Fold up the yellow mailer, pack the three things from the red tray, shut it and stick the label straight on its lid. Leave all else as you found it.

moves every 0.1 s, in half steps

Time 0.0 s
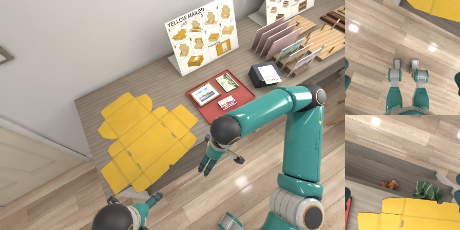C562 R521658290499600501437500422126t500425646i512574647m488574647e587618318 L461650240500600499563501578126t500575645i512426647m488426647e433606173

hold
Lt500502499i500498499m500498499
Lt500510494i500490495m500490495
Lt500519488i500480489m500480489
Lt500523483i500476484m500476484
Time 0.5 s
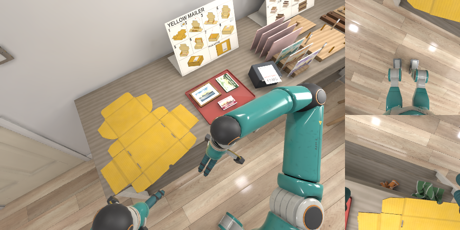C562 R521658290499600501437500422126t500425646i512574647m488574647e587618318 L461650240500600499563501578126t500588638i512413640m488413640e433606173

Lt500518485i500480486m500480486
hold
hold
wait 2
Rt500498499i500503499m500503499
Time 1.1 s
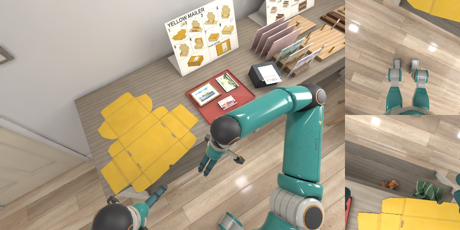C562 R521658290499600501437500422126t500425646i512574647m488574647e587618318 L461650240500600499563501578126t500602626i512398629m488398629e433606173

Rt500490494i500510495m500510495
Rt500481487i500520488m500520488
Rt500476482i500524484m500524484
Rt500481485i500520486m500520486
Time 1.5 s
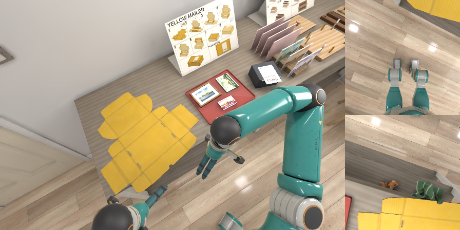C562 R521658290499600501437500422126t500408635i512590637m488590637e587618318 L461650240500600499563501578126t500602626i512398629m488398629e433606173

hold
Rt500496496
hold
hold
R500496500 L500496500
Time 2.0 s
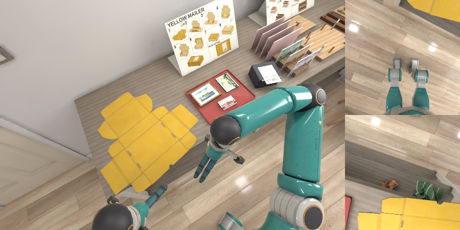C562 R521658290499600501437500422126t500398626i512602629m488602629e587618318 L461650240500600499563501578126t500602626i512398629m488398629e433606173

R500486500e494500504 L500486500e492506506
R500474500e492494508 L502474498e490502510
R500464500e494482506 L500464500e492492510
R500454498e492476504 L500454500e496482510
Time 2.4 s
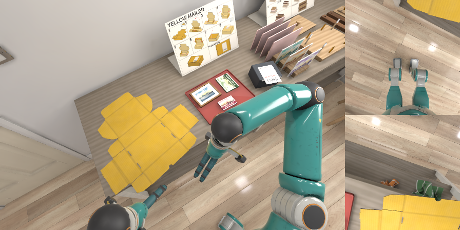C562 R521653290499600501437500422126t500398626i512602629m488602629e586616319 L461644240500600499563500578126t500602626i512398629m488398629e432605174

R500448498502500502500e492472502 L500448498500500502500e500476508
R500452500e494470502 L500452500e502474506
R502458500e498468500 L502458500e502472504
R502458500e498466500 L500458500e502468500
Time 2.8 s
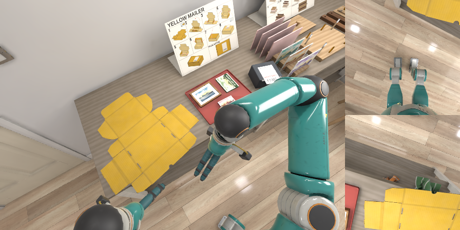C562 R521642289498600502437500422126t500398626i512602629m488602629e585610319 L461633240499600500563501577126t500602626i512398629m488398629e433600176

R500456500e500462498 L500456500502500500500e504464498
R500456500e500462498 L502454500e506464498
R500460498e500464496 L502458498e506466500
R500462498e502466496 L500460498e506466500
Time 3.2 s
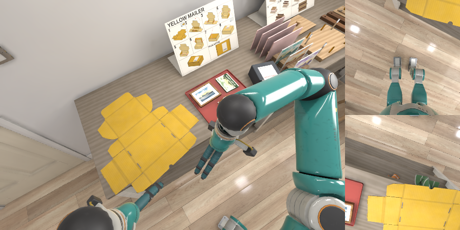C562 R521633289498600502437500422126t500398626i512602629m488602629e584601319 L462624240499600501563500577126t500602626i512398629m488398629e434592176

R500462500500500502500e502466496 L500464500e508466498
R500462500e504464496 L502462500e508462496
R502458500e504460494 L502458500e510460496
R502454498e506454492 L500456498500500502500e514454494
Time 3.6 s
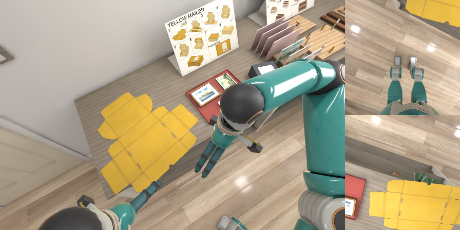C562 R521624289498600502437500422126t500398626i512602629m488602629e585594318 L462615240499600501563500577126t500602626i512398629m488398629e436584175

R500454498e504454490 L500456498e518454492
R498456500e504456488 L500456500e520456492
R498464500e502466488 L498464502e520464492
R498474502e504472488 L496476502500498498500e522470492
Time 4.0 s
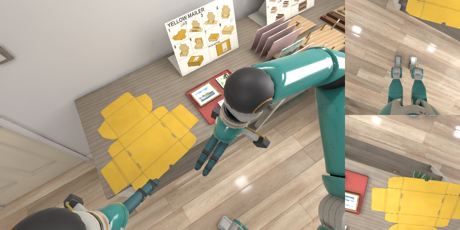C562 R521615289498600502437500422126t500398626i512602629m488602629e586585315 L462606239498600500563501577126t500602626i512398629m488398629e440575174

R498484502500500498500e504480488 L496486502498500498500e522476492
R496500504498500496500e496500496 L496502504498500498500e512496502
R496510504e490512502 L496512504498500498500
Re496510504
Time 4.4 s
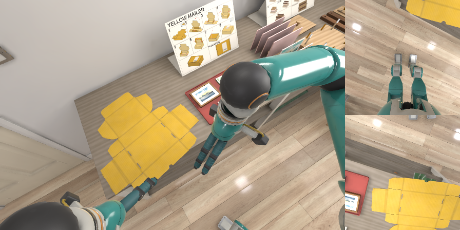C562 R521614290500600500437500422126t500398625i512602629m488602629e585584314 L461606240500600499563501578126t500602626i512398629m488398629e442573173

hold
hold
hold
B504499494
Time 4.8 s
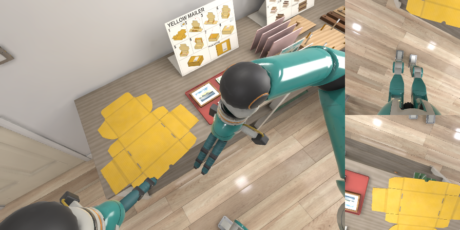C562 R521614290500600501437500422126t500398625i512602629m488602629e585584314 L461605240500600499563501578126t500602626i512398629m488398629e442573173

B514498482
B527496465
B538493450
B546490439
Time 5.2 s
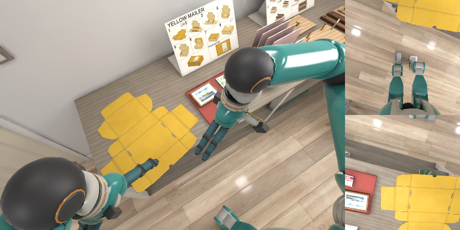C562 R524614300500600501430500429126t500398625i512602629m488602629e590584318 L460605256500600500570501571126t500602626i512398629m488398629e435573191

B551489432
B552489431
B550490434
B544491441
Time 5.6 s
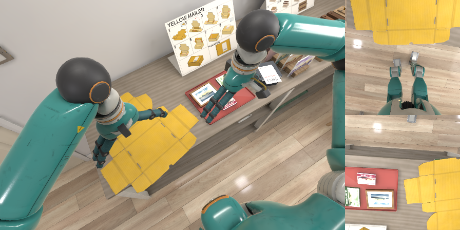C562 R533614320500600501418500442126t500398625i512602629m488602629e603584326 L462605288499600499582501558126t500602626i512398629m488398629e426573233

B536493452
B525495466
B512498483
hold
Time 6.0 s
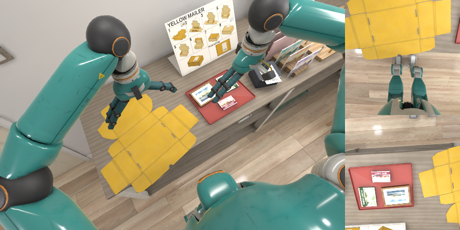C562 R542614334500600500412500453126t500398625i512602629m488602629e611584330 L467605311499600499588501547126t500602626i512398629m488398629e424573256

hold
hold
hold
hold
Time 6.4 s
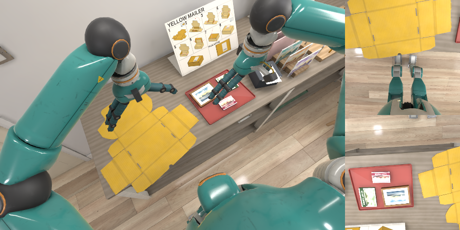C562 R542614332500600501412500453126t500398625i512602629m488602629e611584329 L467605309499600499588501547126t500602626i512398629m488398629e424573255

hold
hold
hold
hold
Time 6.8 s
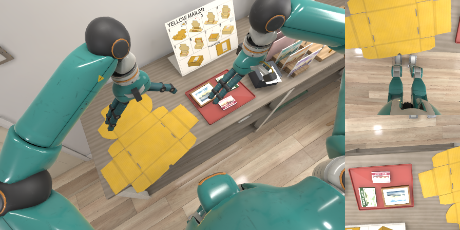C562 R542614332500600501412500453126t500398625i512602629m488602629e610584329 L467605309499600499588501547126t500602626i512398629m488398629e424573255

R460530488t500502501i500498501m500498501e470496510 L494506500t500498501i500502501m500502501
R418560471t500510509i500489507m500489507e438502524 L488512496t500490509i500512507m500512507e490498488
R400574465t500512510i500487508m500487508e416518529 L488510496t500488510i500513508m500513508e492494490
R400572465t500512510i500487508m500487508e410528527 Lt500489510i500512508m500512508
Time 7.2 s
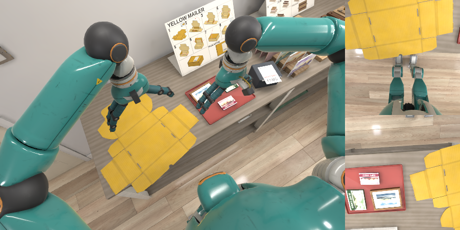C562 R528624328500600501412501453126t500405632i512594634m488594634e599585333 L466607309499600499588501547126t500595632i512407634m488407634e423572254

R404572465498500502500t500512509i500489507m500489507e406532521 Lt500489509i500511508m500511508
R404572465t500511508i500488508m500488508 Lt500489508i500513509m500513509
R402572465t500511507i500489507m500489507 Lt500486508i500514508m500514508
R406568467500500500500t500512506i500489506m500489506 Lt500486506i500515506m500515506
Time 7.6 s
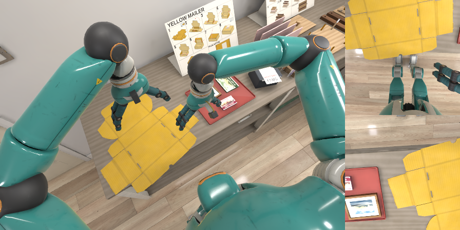C562 R507640321500600500412500453126t500419642i512580643m488580643e578592337 L466607309499600499588501547126t500581642i512420644m488420644e423572254

R436548478t500510504i500489504m500489504 Lt500489503i500514503m500514503
R474520492t500508502i500489502m500489502 Li500510501m500510501
Rt500505501i500488501m500488501 Li500512500m500512500
Rt500504500i500488500m500488500 Lt500498500i500511500m500511500
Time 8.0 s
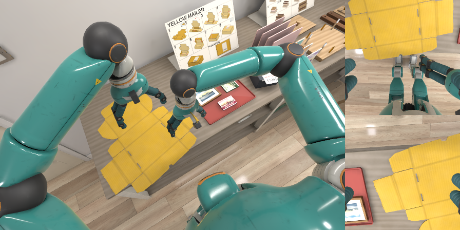C562 R498646318501600500412501453120t500430646i512566647m488566647e569596337 L466606309499600499588501547117t500570645i512436647m488436647e423572254

Rt500506500i500496500m500496500 Lt500493500i500511500m500511500
Rt500509500i500496500m500496500 Lt500489500i500511500m500511500
Rt500505500i500498500m500498500 Lt500489500i500511500m500511500
Rt500496500i500500499m500500499 Lt500490500i500511500m500511500
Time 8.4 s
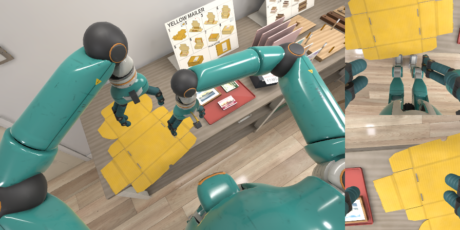C562 R498646318500600500412500453105t500438646i512560647m488560647e570596337 L466607309499600499588501547093t500560646i512450647m488450647e423572254

Rt500502499i500498500m500498500 L504502500500498496500t500491500i500511500m500511500
Rt500504499i500499500m500499500 L508504502500492490500t500491500i500511500m500511500
L512508502498488486500t500491500i500505500m500505500
Rt500508501i500492501m500492501 L516508502496484480500t500490500i500505500m500505500
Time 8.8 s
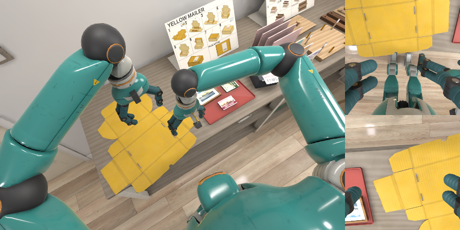C562 R498646318500600500412500453102t500440645i512558647m488558647e570596337 L468607309505600499586496551071t500549646i512461647m488461647e422574254

Rt500499500i500499500m500499500 L522510504496478474500t500490500e486512492
Rt500499500i500501500m500501500 L526508504494472468500t500491500e484514490
L528504506492468462500t500497499i500505499m500505499e482520490
L532500508488462456500t500499500i500501500m500501500e480524488
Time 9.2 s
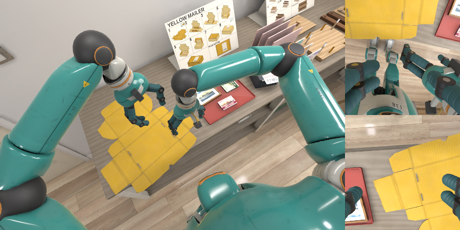C562 R498646318500600500412500453100t500441646i512557647m488557647e570596337 L474609310528596498571480567057t500539646i512465647m488465647e419577252

L532496512484458452500t500498500e478526488
L530488518480452448500i500498500m500498500e476530484
L526478524474446442500e474534482
L520464530468440436500e474534478
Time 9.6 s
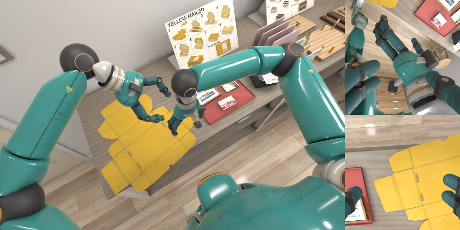C562 R498646318500600500412500453100t500440646i512558647m488558647e570596337 L481606314563578501533472590056t500538646i512464647m488464647e414583249

L508458538463438432500e472538476
L492452548457436428500e472538474
L474458560451434426500e472542474
L459476570449434430500e476542474
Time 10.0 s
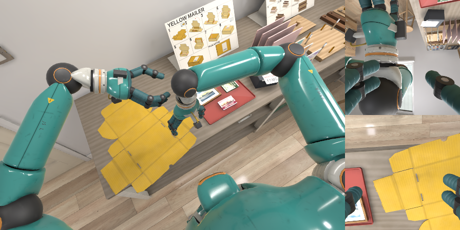C562 R498646318500600500412500453100t500440646i512558647m488558647e570596337 L481596325589540520478502597056t500537646i512464646m488464646e408591244

L449508580450436438500
L443534584452438444500
L463514568458446444500
R500500500 L500464544466458438500
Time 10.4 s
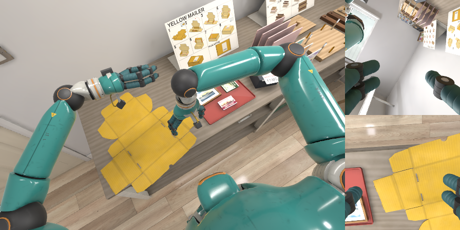C562 R498646318500600500412500453100t500440646i512558647m488558647e570596337 L471598342585513550450550571056t500537646i512464646m488464646e405600240

L520432526471466434500
L518434520469470432500
L508446518465472430500
L500460518459474428500
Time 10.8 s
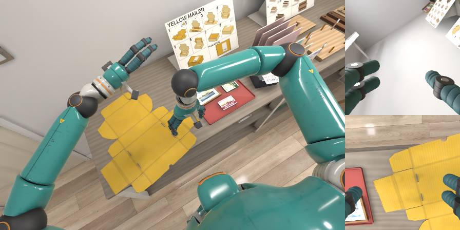C562 R498646318500600500412500453100t500440646i512558647m488558647e570596337 L474585347574491567467582547056t500537646i512464646m488464646e404602239

L494472514457474430500
L490490508455474432500
L486508502451476430500
L470520506445476420500
